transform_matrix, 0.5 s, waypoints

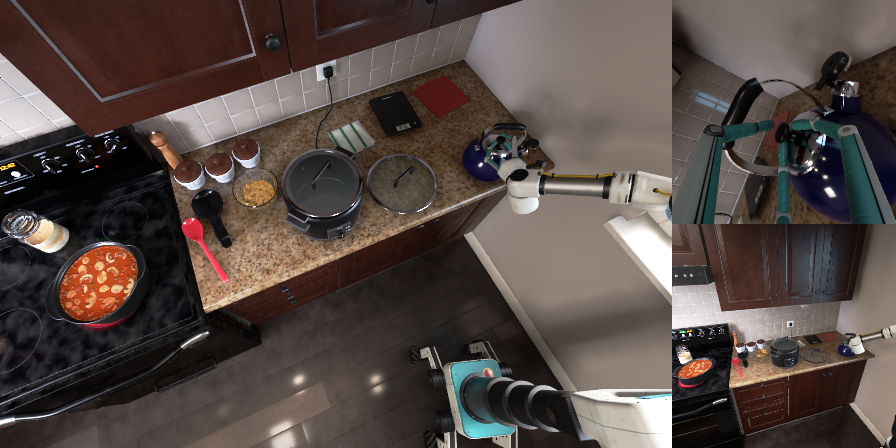R 856 -48 150, 95 -18 -27, -26 3 -96, 28, tips 0 -24 199, 19 9 198, -15 7 197. Base. Camera 153 598 1099, 42 -2 -91, -9 -100 -2
matrix: -0.187 -0.264 0.946 0.856 -0.982 0.034 -0.184 -0.048 0.016 -0.964 -0.265 0.150; gripper: 0.028; thumb: 0.000 -0.024 0.199; index: 0.019 0.009 0.198; middle: -0.015 0.007 0.197
base: 0.000 0.000 0.000

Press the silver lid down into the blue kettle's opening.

matrix: -0.179 -0.270 0.946 0.830 -0.984 0.029 -0.178 -0.045 0.021 -0.962 -0.271 0.148; gripper: 0.047; index: 0.027 0.017 0.200; middle: -0.030 0.019 0.201
